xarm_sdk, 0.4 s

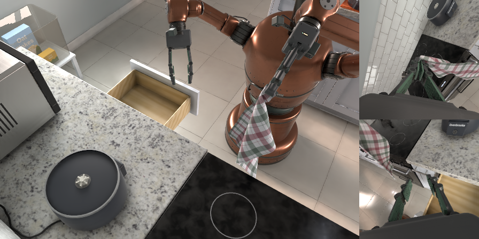R 691 -253 1058, 54 45 -71, 62 -79 -3, 50. L 777 98 1275, 87 -3 -49, -48 -18 -86, 1. Camera 1342 188 1817, -50 -35 -79, -56 83 -1
right.set_servo_cartesian([691.4, -253.4, 1058.2, -177.7, -45.0, 36.5])
right.set_gripper_position(307)
left.set_servo_cartesian([776.7, 98.0, 1275.2, -119.6, -10.0, -86.6])
left.set_gripper_position(9)

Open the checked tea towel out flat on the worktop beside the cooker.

right.set_servo_cartesian([721.9, -208.6, 1054.5, -177.2, -57.9, 46.9])
left.set_servo_cartesian([792.6, 34.0, 1371.8, -112.9, -3.8, -98.6])
left.set_gripper_position(0)
